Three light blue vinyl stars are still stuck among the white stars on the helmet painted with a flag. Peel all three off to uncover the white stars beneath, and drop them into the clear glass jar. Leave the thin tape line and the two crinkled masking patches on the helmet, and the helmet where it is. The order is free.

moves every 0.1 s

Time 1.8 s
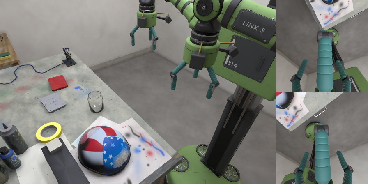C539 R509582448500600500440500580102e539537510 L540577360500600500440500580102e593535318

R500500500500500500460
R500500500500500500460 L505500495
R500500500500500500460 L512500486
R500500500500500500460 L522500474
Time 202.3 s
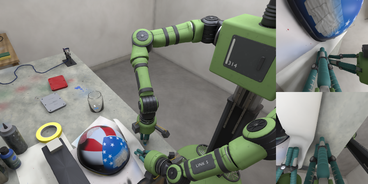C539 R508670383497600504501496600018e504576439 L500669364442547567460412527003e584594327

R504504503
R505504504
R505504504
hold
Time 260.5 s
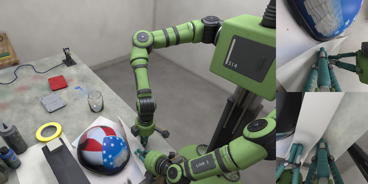C539 R507671379500600500490500600008e504577438 L500669364442547567460412527003e584594326

hold
R499501500
R499500500
hold
R498499500
R499498500
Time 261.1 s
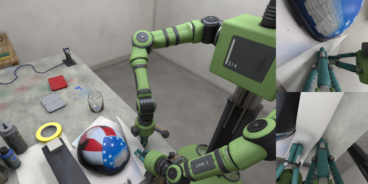C539 R507670379500600500491500600008e504577439 L500669364442547567460413527003e584594326

R499497500
R500497500500500500504
hold
hold
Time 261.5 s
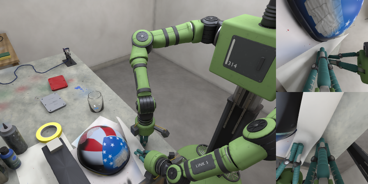C539 R507670379500600500491500600012e504576439 L500669364442547567460413527003e584594326

hold
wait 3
R500500503500500500488
R501499506
R501500510503500500500
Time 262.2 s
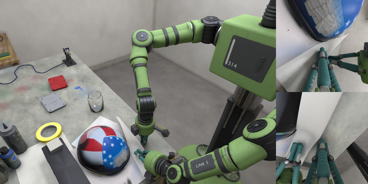C539 R507669380500600500491500600002e504576440 L500669364442547567460413527003e584594326

R501501511505500500500
R501503509
R501504505504500500500
R500505502
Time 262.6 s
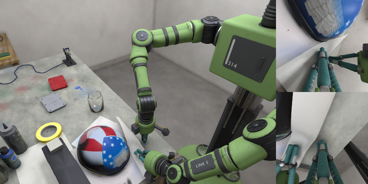C539 R508670383500600504491496599002e504576440 L500669364442547567460413527003e584594326

R500505501
R501504502
R503502503
R506502506
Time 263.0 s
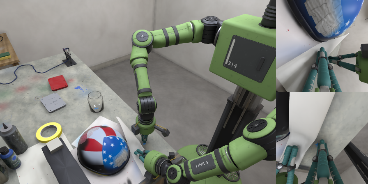C539 R508670383499600505491495599002e504576439 L500669364442547567460413527003e584594326

R509502509500500500500
R511502512
R511501512e499497505
R509500510
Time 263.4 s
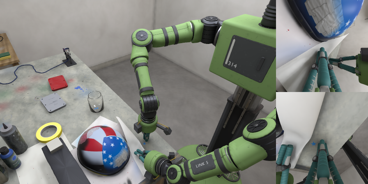C539 R510671385499600504491496599002e504576441 L500669364442547567460413527003e584594326

R507499508
R504497504
R501495501
hold
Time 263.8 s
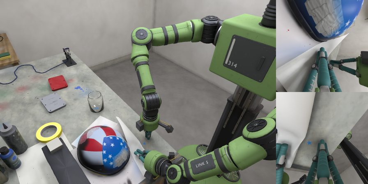C539 R512670387500600505491495599002e503575442 L500669364442547567460413527003e584594327

R499497499
hold
hold
hold
R493500493501500500500
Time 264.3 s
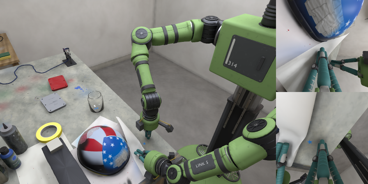C539 R512669387499600505491495599002e503574442 L500669364442547567460413527003e584594327

R487500487502500500500
R485501484
R487502486
R491503491
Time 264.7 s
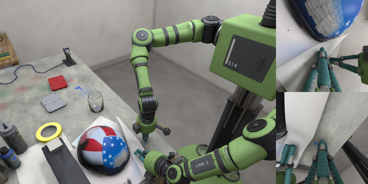C539 R508669384500600507491493599002e504575439 L500669364442547567460413527003e584594327

R495503496
R498505499
R499506500
R500507500
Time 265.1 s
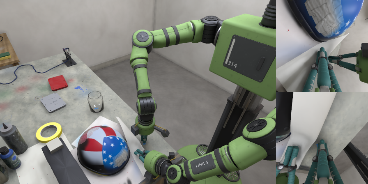C539 R507670382499600506491494599002e504576438 L500669364442547567460413527003e584594327

R500507500
R501508501
R502508502
R503508503
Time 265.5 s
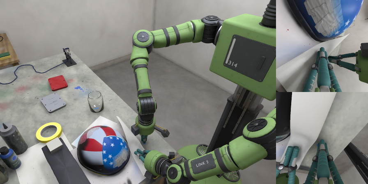C539 R507670382499600506491494599002e504576438 L500669364442547567460412527004e584594327

R504508505
R506507507
R508507509
R512507512
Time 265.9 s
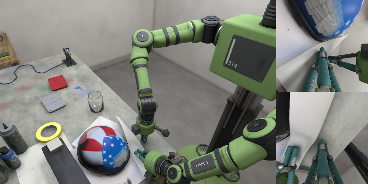C539 R508671383498600505491495599002e504576439 L500669364442547567460412527003e584594327

R514507515502500499500
R515507517
R517507519
R516507519
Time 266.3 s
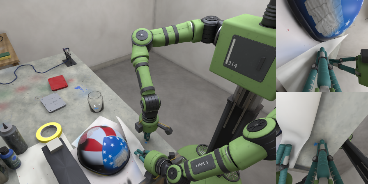C539 R511671386498600504491496600002e504576442 L500669364442547567460412527003e584594327

R516507519
R518507521
R518506521
R517504520
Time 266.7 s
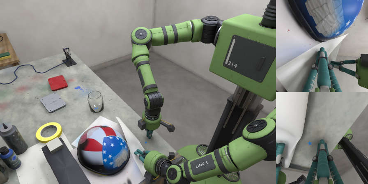C539 R514671389497600504492496600002e503575445 L500669364442547567460412527003e584594327

R515501517
R511498513
R508495510e499493502
hold
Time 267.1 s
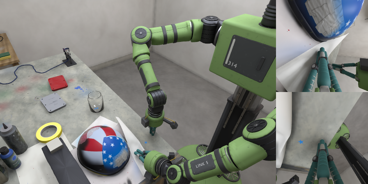C539 R518670394499600506491494599002e503575446 L500669364442547567460413527003e584594327

hold
hold
hold
hold
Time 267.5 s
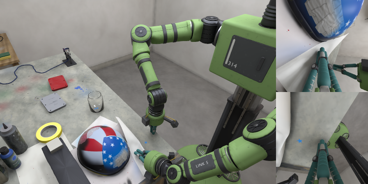C539 R519669394499600507491493599002e503573446 L500669364442547567460413527003e584594326

hold
R492499488499500501500
R484498477497500502500
R477498466496500503500
R474499463495500503500
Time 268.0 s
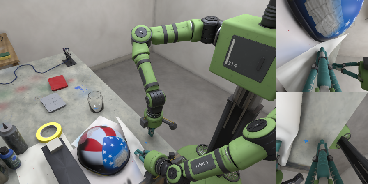C539 R515669389498600505491495599002e503574444 L500669364442547567460413527003e584594326

R469501465495500502500
R466503470495500502500
R472505480496500501500
R481505488
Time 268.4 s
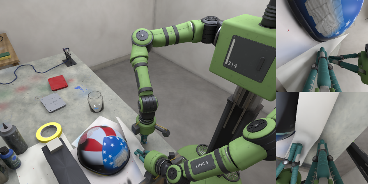C539 R506669380496600500491500600002e504575439 L500669364442547567460413527003e584594326

R491505494
R496504498
R499504499
R502503500
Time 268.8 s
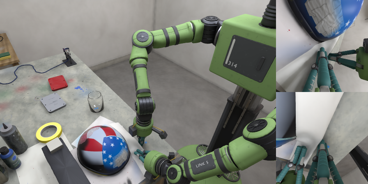C539 R504670378496600499491501600002e504576438 L500669364442547567460413527003e584594327

R504502501
R506501501
R508501502500496500500
R509501502500492499500
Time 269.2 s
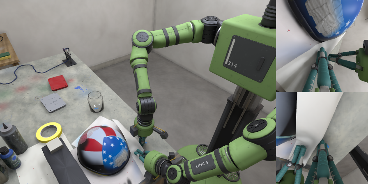C539 R505671378495600499491501600002e504576438 L500669364442547567460413527003e584594326

R509501503500487499500
R509501503500484500500
R509501503500482500500
R509501503500481500500
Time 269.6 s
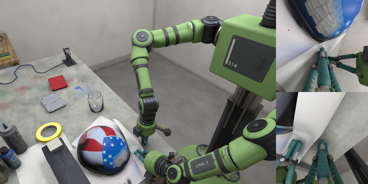C539 R508671379496600498476501597002e504576439 L500669364442547567460413527003e584594327

R507501502500486500500
hold
hold
hold
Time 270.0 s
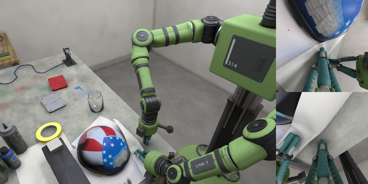C539 R510671380496600497464501593002e504576439 L500669364442547567460413527003e584594327

hold
R501501500501500500500
R501501499502500501500
R502501498
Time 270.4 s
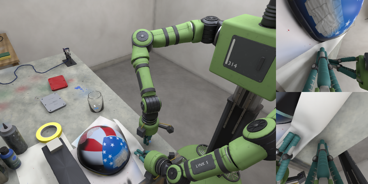C539 R510671380496600498464501593002e504576439 L500669364442547567460413527003e584594326

R502501497
R503501497501500500500
R503501496
R502501498
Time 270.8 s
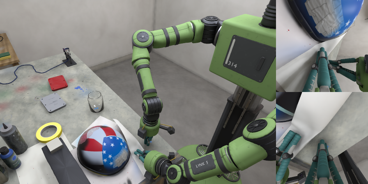C539 R511671379496600499464499593002e504576437 L500669364442547567460413527003e584594327

hold
hold
R502501499
R503501498
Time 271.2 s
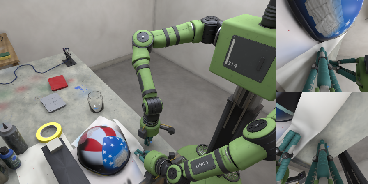C539 R511671379496600500464499593002e504576437 L500669364442547567460413527003e584594326

R504501497499500500500
R504501497
R505501497
R504501497
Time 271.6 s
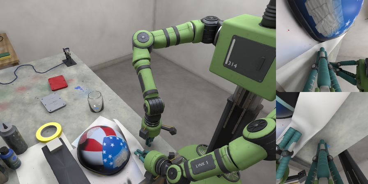C539 R513671378496600499464499593002e504576436 L500669364442547567460413527003e584594327

R503501497
hold
hold
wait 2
R498501502499500499500
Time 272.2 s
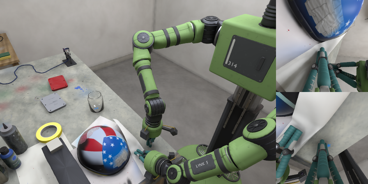C539 R513671377496600499464499593002e505576436 L500669364442547567460413527003e584594327

R497501503498500499500
R498501504
R499501504498500499500
R501501505e499496503
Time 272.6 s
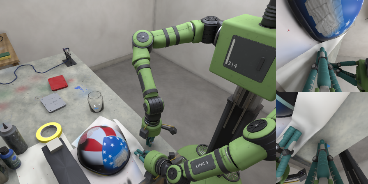C539 R513671378497600497464502593002e504576438 L500669364442547567460412527003e584594327

R502501506e499497504
R504501507e499497504
R506501508e499499505
R506501509
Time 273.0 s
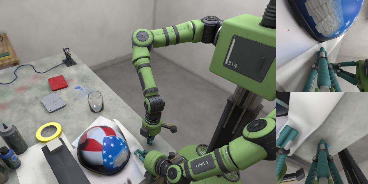C539 R514671380497600496464502593002e504575439 L500669364442547567460413527003e584594327

R508501511
R508501511
R509501512
R508501511
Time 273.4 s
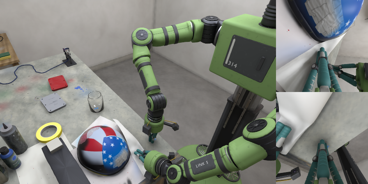C539 R516671383497600496464502593002e504575441 L500669364442547567460413527003e584594327

R507501511
R506501509
R505501507
R503501505
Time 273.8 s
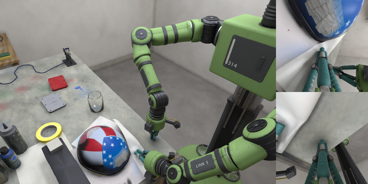C539 R518671386497600496464503593002e503575444 L500669364442547567460413527003e584594327

hold
hold
hold
hold
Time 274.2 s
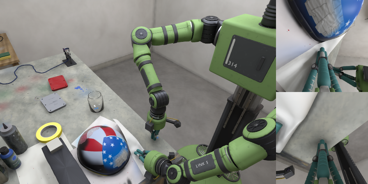C539 R519671387497600496464502593002e503575444 L500669364442547567460413527003e584594327

hold
R499500500500498500500
R499499499500496500500
R501498492500493500500
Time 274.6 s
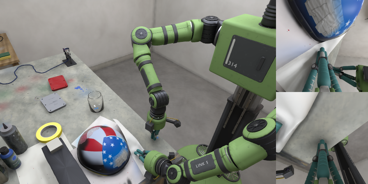C539 R519671387497600497463502593002e503575444 L500669364442547567460413527003e584594327

R505498486499491500500
R506499485499492499500
R504501490
R502502495
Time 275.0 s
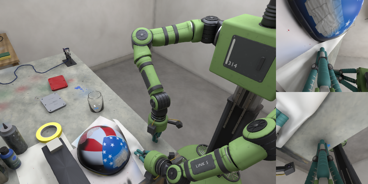C539 R520670383498600496455503589002e504575441 L500669364442547567460413527003e584594327

R500503499500499500500
R500502501
R500501502
R501501503
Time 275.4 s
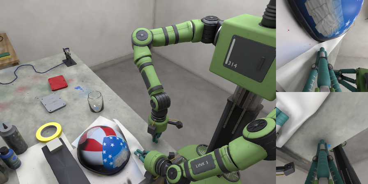C539 R521671383498600496454503589002e504575441 L500669364442547567460413527003e584594327

R501501504
hold
hold
hold
